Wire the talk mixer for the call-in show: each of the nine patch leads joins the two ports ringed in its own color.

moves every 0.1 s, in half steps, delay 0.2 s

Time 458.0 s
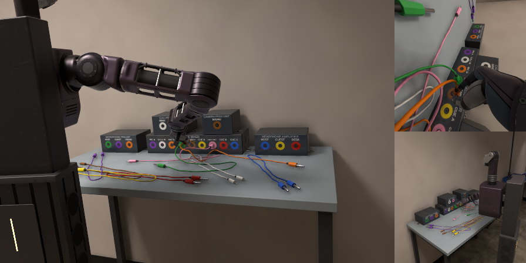C511 R477579580549563560422501563003t513528604i514549605m506538552r491535547l482535543e500523485

R422512529498464501500
R440520527498472501500
R461524524500480500500
R482524516
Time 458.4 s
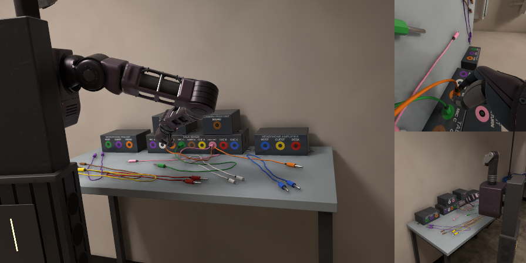C511 R461582586532564570409500542003t513528604i514549605m506538552r491535547l482535543e499529493

R494518509500496500500
R500510503
R498502501
hold
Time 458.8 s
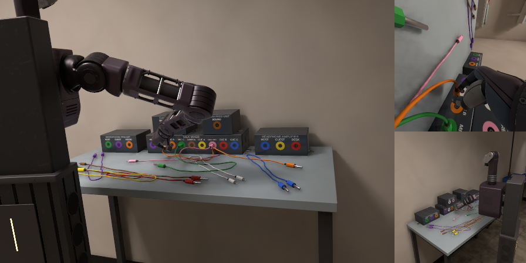C511 R458586589529564572407500537003t513528604i514549605m506538552r491535547l482535543e498531496

hold
hold
hold
hold
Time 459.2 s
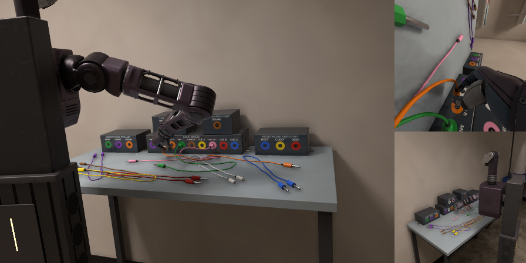C511 R458586589529564571407500537003t513528604i514549605m506538552r491535547l482535543e497531496

R500498503502500499500
R502498506504502499500t503523490i503480491r500501499
R503500510
R505500514
R506498518t504522491i501478490
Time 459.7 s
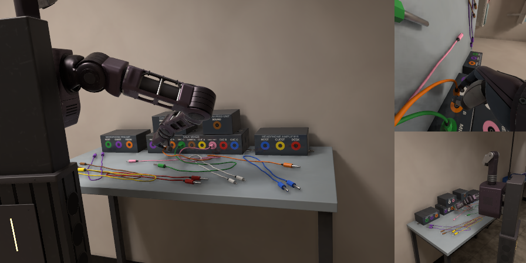C511 R459586590530562572407500538003t513528604i516549605m506538552r491536547l482535543e497532496

R506498521
R508498524
R509500526
R506502518
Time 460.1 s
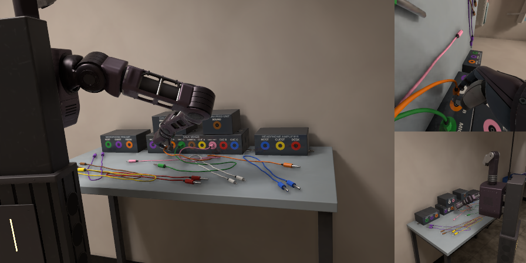C511 R460585592529562572407500538003t515528604i514550605m506538552r491536547l482535543e497532499

hold
Rt500522491i504476489
hold
hold
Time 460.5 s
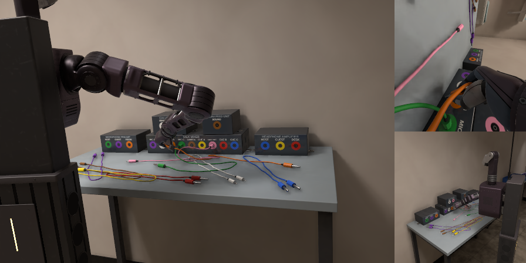C511 R461586595529562572407500538003t516529604i514550605m506538552r491536547l482535543e497532500

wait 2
R499500498
R496500495
R494500489
R492498483
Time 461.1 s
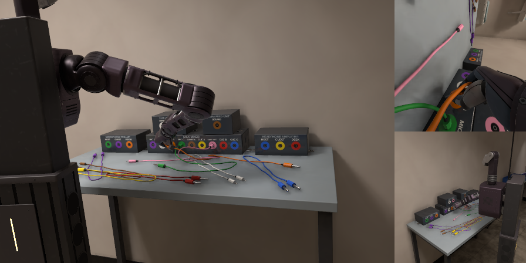C511 R461586594530562572407500538003t516528604i513550605m506538552r491536547l482535543e497532500

R492498479
R490500477
R491500482
R494500489
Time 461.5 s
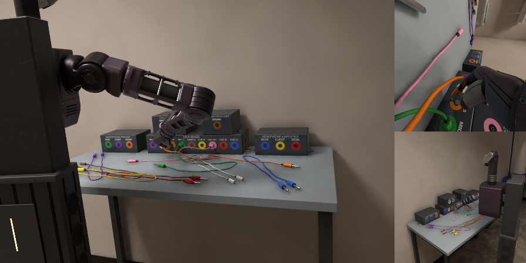C511 R459586591529562572407500538003t515528604i513550605m506538552r491536547l482535543e497532497

R496500495
hold
hold
hold
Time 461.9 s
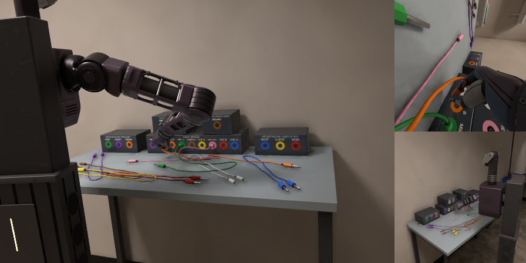C511 R459586589530562572408500538003t515528604i513550605m506538552r491536547l482535543e497532495

hold
R493498488
R488498474497500500500
R482496456494500502500
R479496448492500503500
R484500469492500503500
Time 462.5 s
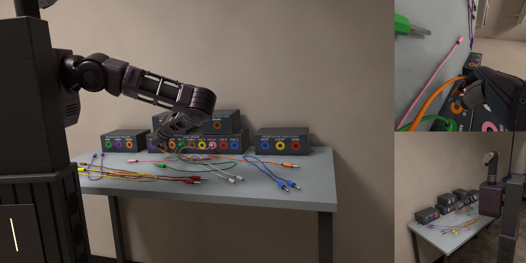C511 R457586585530563572408500538003t515528604i513550605m506538552r491536547l482535543e498531492

R498506501491500502500
R508516527492500503500
R511526534494500502500
R508532524
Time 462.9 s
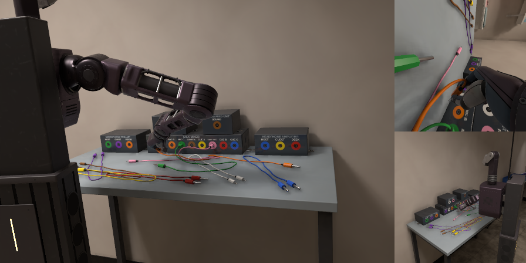C511 R456587582528568568408500538003t515528604i513550605m506538552r491536547l482535543e498530493

R503530510
R498522501
R497512500t501517494i504481492
Rt501506498i501493498
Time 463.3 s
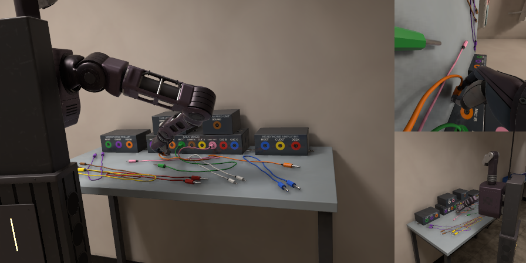C511 R457593585528569567407500538003t514528604i513550606m506538552r491536547l482535543e497533496

Rt501499500i500501500
Rt501497500i500503500
R500502500t501496500i500505500
Rt499492500i499509499m500499504r500499504l500499501
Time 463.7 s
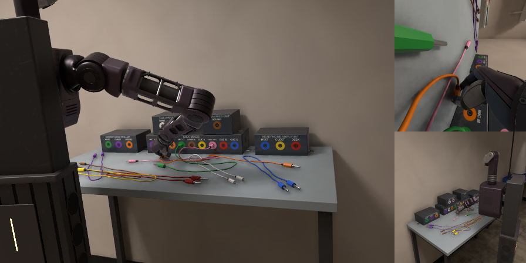C511 R457593585528569567407500538006t514527604i513551606m506538552r491536547l482535543e497534496

Rt499495500i500507499m500498506r500499503l500498505
Rt499497500i500503500m499500505r500498506l500499503
R497496500t499500500m499500505r500500503
R497488500m500500504r500501503l500500501
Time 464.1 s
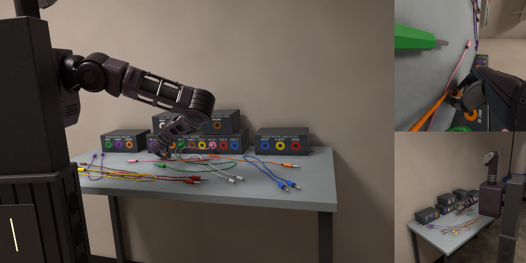C511 R457594585528569567407500538015t514520604i513559605m506537557r491535550l482533546e497534496

R497476500m500500502r500500502
R498456501m500500502r500500502l500500501
R500444500l500500501
R499450498r500499501l501500501
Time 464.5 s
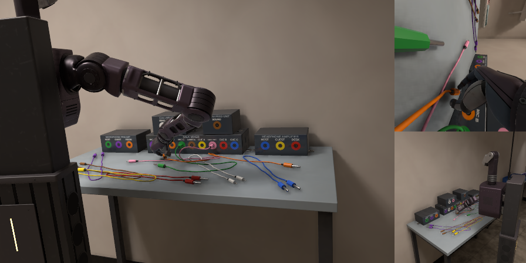C511 R457590585528569567407500538015t513520604i513559606m505537561r492535554l481533547e498531496

R497464500l501500501
R497482500l500500501
R497494500r500500501l500500501
Rl500500501
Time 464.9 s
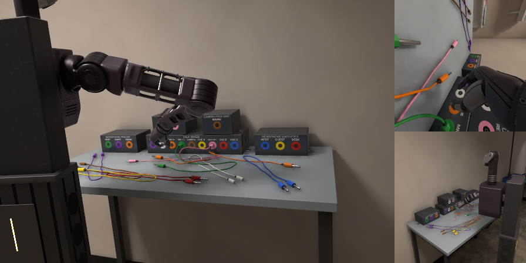C511 R457581585528569567407501538015t513520604i513559606m505537562r492534555l482533548e500526496

hold
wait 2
Re504484509
Re506474515
Re506470515
